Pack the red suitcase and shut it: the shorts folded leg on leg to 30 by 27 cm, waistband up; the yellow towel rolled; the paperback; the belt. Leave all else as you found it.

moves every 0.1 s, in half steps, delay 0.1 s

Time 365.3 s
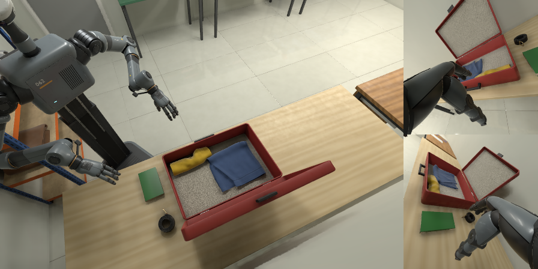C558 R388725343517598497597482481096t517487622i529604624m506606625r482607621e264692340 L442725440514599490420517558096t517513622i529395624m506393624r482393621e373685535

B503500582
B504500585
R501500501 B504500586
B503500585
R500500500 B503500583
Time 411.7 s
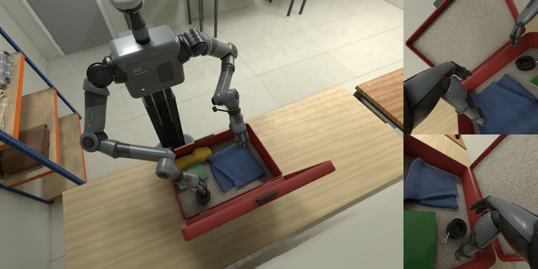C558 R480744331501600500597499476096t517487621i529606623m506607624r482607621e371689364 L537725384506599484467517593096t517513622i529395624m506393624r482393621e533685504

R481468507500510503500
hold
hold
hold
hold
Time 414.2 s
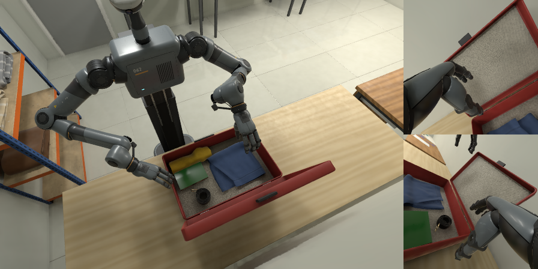C558 R442720329530595489590468469096t517487621i529606623m506607624r482607621e329667382 L538682352511596473462529588074t517497625i528408625m506405624r483405621e549683465

R466486499499502493500 L501454463497500497500t500498500i500501500r500503500
R466486499499500493500 L498456463496500498500t500487500i500507500m500505500r500502500
R466486499497500491500 L500456462496500498500t500501500i500499500m500501500r500503500
R468488498497502491500 L498456460t500495500i500503500m500503500
R469490499497502491500 L497456462497500500500t500506499i500499499r500502500
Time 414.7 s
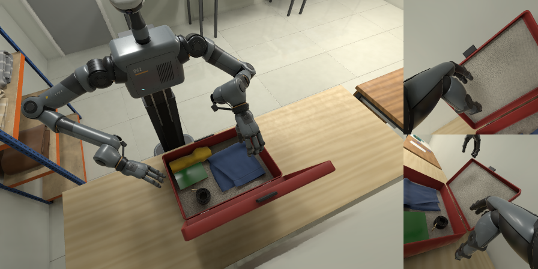C558 R434716329536592487587462468096t517487621i529606623m506607624r482607621e322655386 L538671342513595471463532587068t517494625i528409625m506408625r483409621e550678451

R469488499497500491500 L497458462496500498500t500497500i500503500m500502500
R469490499499500493500 L497458459t500504499i500500499m500502500r500502500
R468490498499502493500 L497458459496500498500t500499500i500503500r500502500
R470490498499502493500 L497458459t500491500i500507500m500504500r500503500
R469492499497502491500 L497458459496500498500t500500499i500502500m500501500
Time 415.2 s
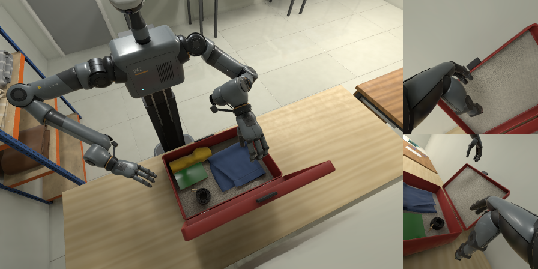C558 R425712328543589484583454469096t517487621i529606623m506607624r482607621e321638387 L537659330514594468463534586059t517490624i527415625m506412625r484412621e550673438

R469494499497502491500 L497460459t500492500i500506500m500503500r500503500
R470494498497502491500 L495460457496500498500t500503500i500499500
R473492498497502494500 L495460460r500502500
R479494498497500494500 L497468467496500498500m500501500
R486496500499500496500 L496478476
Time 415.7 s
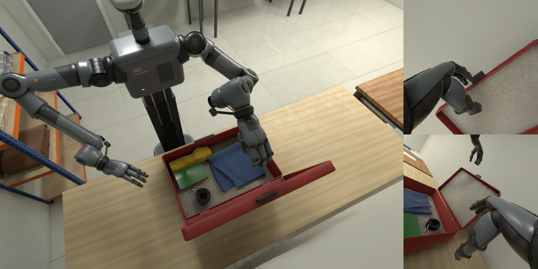C558 R418711327549585481579447469096t517487621i529606623m506607624r482607621e323626387 L536649320515593466463537585060t517491624i527415625m506414625r484414621e547666427

R492500500 L499488487
hold
hold
hold
hold
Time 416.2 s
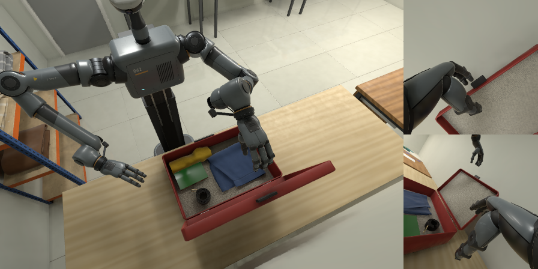C558 R417710327549585480579447469096t517487621i529606623m506607624r482607621e323625387 L536648319515593465463538585060t517492624i527415625m506414625r484415621e547665425

hold
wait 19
L503500492503500500500i500501500m500501500r500501500
L508500482504500502500t500498500i500502500r500502500
L511498471504500502500t501487499i499508500m500504499
L512500464506500503500t500498500i500502500m500503500r500502500
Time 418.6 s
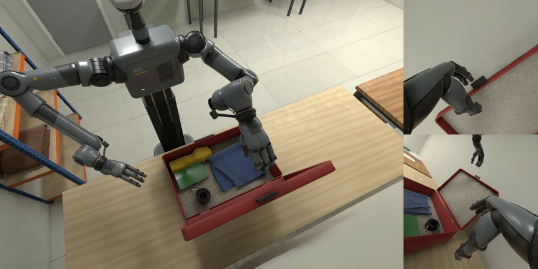C558 R417710327549585480579447469096t517487621i529606623m506607624r482607621e323625387 L538648314514594468463535586050t517485624i527420625m506417624r484416621e546663422

L514500459508500503500t500495500i500504500m500504500
L515500461508500503500t499503500i500499500m500501501r500502500
L514500462506500503500
L514500462506500503500t500501500i500499500m500501500r500502500
L514502462507500502500r500502500
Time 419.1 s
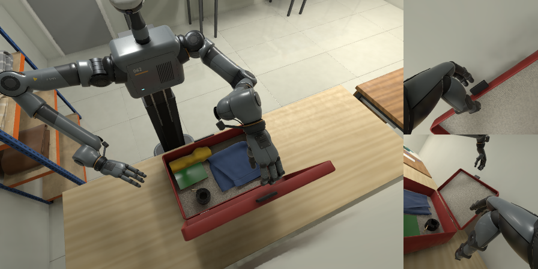C558 R417711327549585480579447469096t517487621i529606623m506607624r482607621e323625387 L541649304511596475462527588051t517487624i527420625m506419625r484418621e541657414

L514502462507500502500r500502500
L515502458506500503500t500496500i500503500m500501500
L515504455506500503500t500499500i500502500m500502500r500502500
L515510455506500503500t500495500i500503500
L512512458506500503500t500500499i500501500
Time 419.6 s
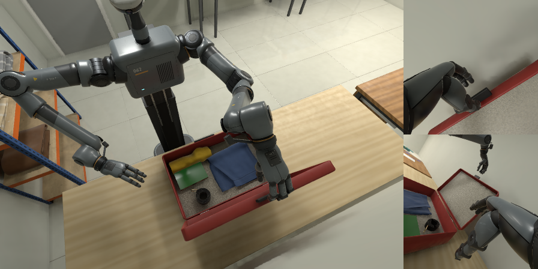C558 R417711327549585480579447469096t517487621i529606623m506607624r482607621e323625387 L545650293508598482462520590046t517484624i526422625m506421625r485421621e534649405

L509516469507500502500r500501500
L506520483504500502500t500501500m500501500r500501500
L502528496501500501500
L498534504i500501500r500501500
L498534510
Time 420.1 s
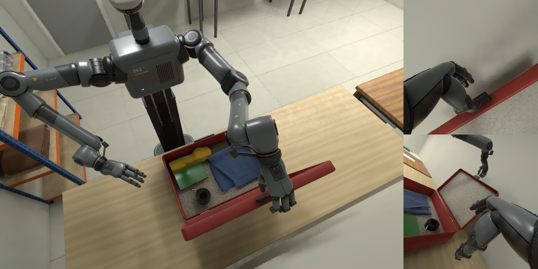C558 R417711327549585480579447469096t517487621i529606623m506607624r482607621e323625387 L546657289506599485461516591045t517484624i526423625m506422625r485422621e530648402

L498528510
hold
L499502501
hold
hold
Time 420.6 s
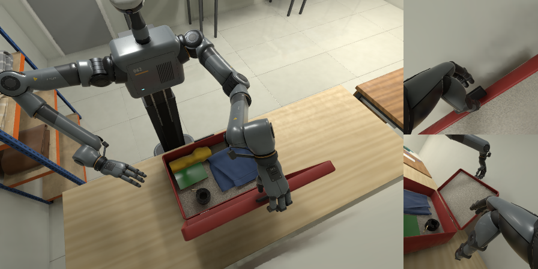C558 R417711327549585480579447469096t517487621i529606623m506607624r482607621e323625387 L546660290506599485461516591045t517484624i526423625m506422625r485422621e531651403

L501502501i500501500m500501500
L501504501503500500500t500498500r500503500e503492500
L500504503t500494499i500503499m500502499r501506500
L498502504503500503500t500495500i500505500m500505500r500504500
L497504506503500503500t500498500i500502500m500501500r500505500
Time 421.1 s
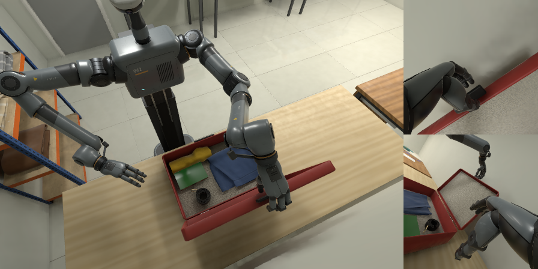C558 R417711327549585480579447469096t517487621i529606623m506607624r482607621e323625387 L546661291506599487461514591038t517480623i526426624m506425624r485427621e532650403

L498504504504498502500t500495499i500503500m500502500
L498504504t500497500i500503500m500504500r500504500
L499504501503500500500t500496500i500505500r500503500
Lm500505500r500504500
L500500500501500501500t500497500i500505500m500505500
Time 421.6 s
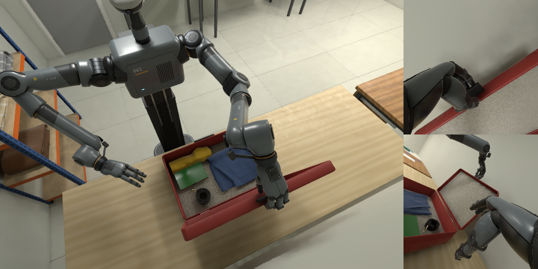C558 R417711327549585480579447469096t517487621i529606623m506607624r482607621e323625387 L545662292505599490461511591028t517475623i525432625m506430624r486432621e532650403

L500500500503500503500t500496500i500505500m500505500r500504500
Lm500505500
L500502500503500500500t500496500i500504500m500505500r500504500
Lt500496500
L499502501501500501500t499500500i500501500m500501500
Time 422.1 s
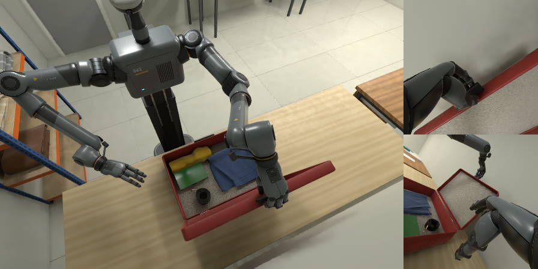C558 R417710327549585480579447469096t517487621i529606623m506607624r482607621e323625387 L545662292504600492460509591015t517470623i525438625m506438624r486438621e531649402

Lt500496499i500503499m500501499
Lt501493498i500505499m500502499r500501500
L501500501t501492498m500503499r500502499
Lt501493499i500505499
Lt500495499m500502500
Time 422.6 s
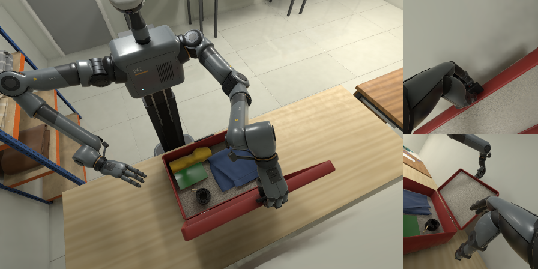C558 R417711327549585480579447469096t517487621i529606623m506607624r482607621e323625387 L545663292503600492460508591007t517464622i525441624m506440624r486439621e531649402

Li500505499m500502500
Lt500496499i500504499m500503500
Lt500499500i500503499m500502500r500500501
L500498503t500501500i500502499
L498496507i500501500m500501500
L495496513499502499500t500502501r500501499
R500498503 L495496515i500501500r500502499
L492494518499500499500i500501500
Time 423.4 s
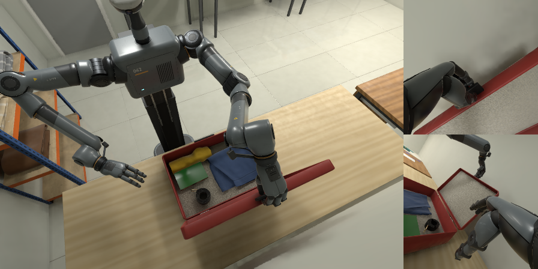C558 R417710327549585480579447469096t517487621i529606623m506607624r482607621e324625387 L544662294504600491461509592010t517467623i525440625m506440625r486439621e532651404

L490494521t500501500m500500499r500499500
L489494524497500500500r500499500
L489492524496500498500t500501500
L491494525i500498499m500499500
L491494525499500499500m500498500
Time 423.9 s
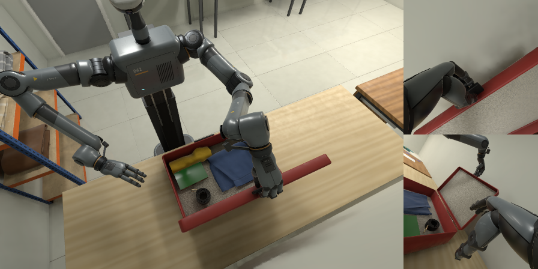C558 R417710327549585481579447469096t517487621i529606623m506607624r482607621e324625387 L542660300505599489461512591012t517468623i525439624m506439624r486438621e537655408

L493496515
L497498506i500499500
Lm500501500
hold
Li500501500
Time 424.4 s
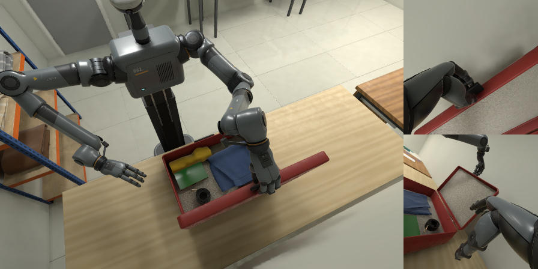C558 R417710327549585480579447469096t517487621i529606623m506607624r482607621e324625387 L541660301506599489461512591013t517468623i525438624m506438624r486438621e537656409

hold
hold
Lr500501500
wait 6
Lr500501499
hold
hold
hold
Lr500501500
hold
hold
hold
hold
hold
L496498507
L493498513499500501500r500502500
L491496517497500500500
L491496522
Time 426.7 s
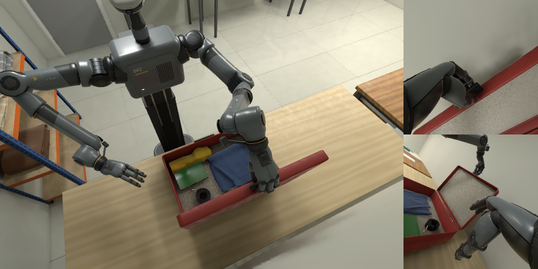C558 R417710327549585480579447469096t517487621i529606623m506607624r482607621e324625387 L540660303506599487461514591013t517468623i525438624m506438624r486439621e538657411

L489496527496500498500r500501500
L488496531496500498500
L486498532496500498500
L486498532496500498500
L486498532496500498500r500501499
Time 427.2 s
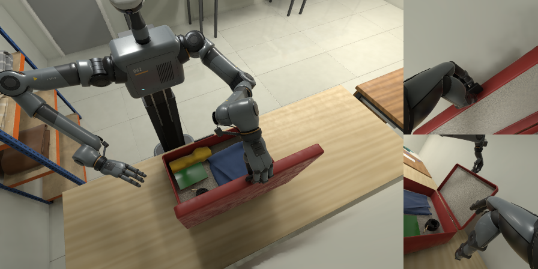C558 R417710327549585480579447469096t517487621i529606623m506607624r482607621e324625387 L537659311507598483462518590013t517468623i525438624m506438624r486439621e542662417

L486498532496500498500
L486498532496500498500
L486500532496500498500
L486500532496500498500
L488500531
